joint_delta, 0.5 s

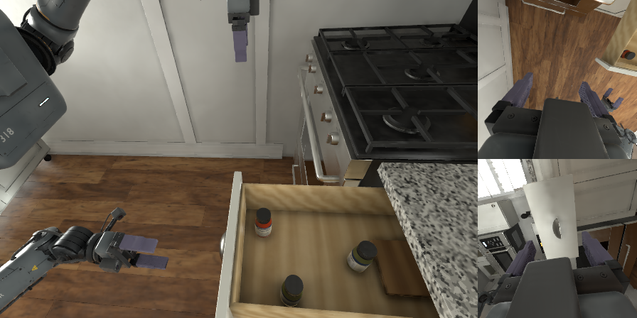R joints 9 51 -81 126 84 -17 105, 416 -242 789, 100 -7 -5, -5 0 -100, 94. L joints 131 1 -146 49 -85 65 119, 613 190 1085, 0 0 -100, 0 -100 0, 94. Torso joints 585. Base. Camera 653 -441 1323, -8 69 -72, 100 5 -6

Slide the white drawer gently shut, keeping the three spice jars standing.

R498500499501502501499500 L501504507505498494502500 B601519521
